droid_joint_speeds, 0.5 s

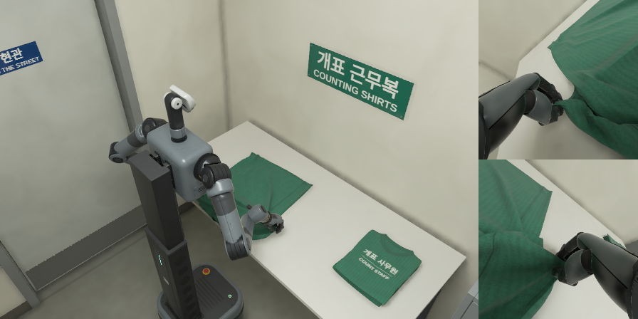R joints -21 48 -41 111 -20 -48 78, 360 -261 45, -2 0 -100, 98 -20 -2, 2, tips 16 41 122, 25 59 125, 6 60 125, -13 53 121. L joints -36 46 -27 113 -17 -33 61, 316 306 46, -1 0 -100, -100 -8 1, 0, tips 16 -44 121, 25 -59 124, 6 -57 122, -13 -56 121. Torso joints 840. Base. Camera -599 -1172 1668, 48 58 -65, 75 -66 -4

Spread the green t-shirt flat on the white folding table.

[-0.14, -0.05, 0.14, 0.00, -0.08, -0.14, 0.25, 1.00, 0.000, 0.000, 0.000, 0.000, 0.000, 0.000, 0.000, 0.000, 0.000, 0.000, 0.000, 0.000, -0.03, -0.14, 0.12, -0.03, -0.03, -0.13, 0.13, 1.00, 0.000, 0.000, 0.000, 0.000, 0.000, 0.000, 0.000, 0.000, 0.000, 0.000, 0.000, 0.000, 0.002, 0.000, 0.000, 0.000]
